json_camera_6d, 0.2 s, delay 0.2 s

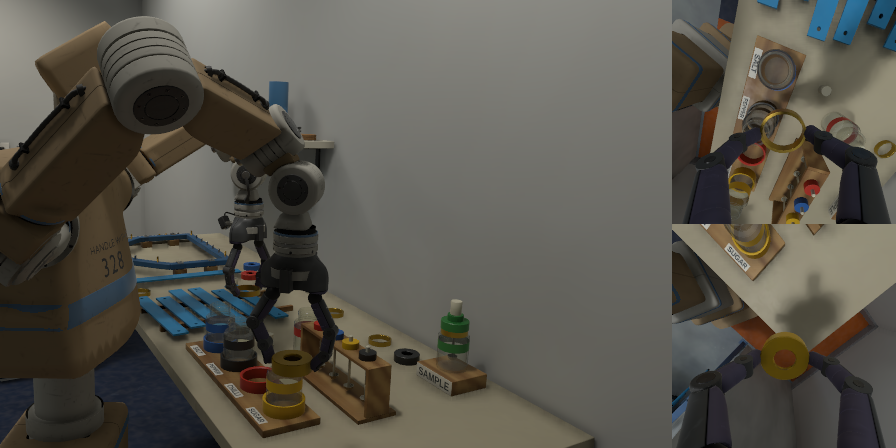R -61 183 856, -4 98 18, 96 9 -25, 49, tips 0 -32 145, 0 33 146. L -182 129 1285, -4 98 19, 61 -12 78, 47, tips 0 31 145, 0 -32 146. Base. Camera 527, 4 -98 -18
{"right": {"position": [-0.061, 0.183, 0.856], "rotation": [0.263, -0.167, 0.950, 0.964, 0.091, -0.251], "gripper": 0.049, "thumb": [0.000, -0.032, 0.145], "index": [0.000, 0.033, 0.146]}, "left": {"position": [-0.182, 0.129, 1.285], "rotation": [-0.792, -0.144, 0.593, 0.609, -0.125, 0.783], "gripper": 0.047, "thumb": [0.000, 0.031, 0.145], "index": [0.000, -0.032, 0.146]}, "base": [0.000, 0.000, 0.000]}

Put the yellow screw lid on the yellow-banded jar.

{"right": {"position": [-0.064, 0.182, 0.860], "rotation": [0.262, -0.159, 0.952, 0.964, 0.089, -0.251], "gripper": 0.034, "thumb": [0.000, -0.009, 0.138], "index": [0.000, -0.003, 0.133]}, "left": {"position": [-0.189, 0.162, 1.236], "rotation": [-0.792, -0.140, 0.595, 0.610, -0.117, 0.784], "gripper": 0.032, "thumb": [0.000, 0.007, 0.138], "index": [0.000, 0.002, 0.134]}, "base": [0.000, 0.000, 0.000]}
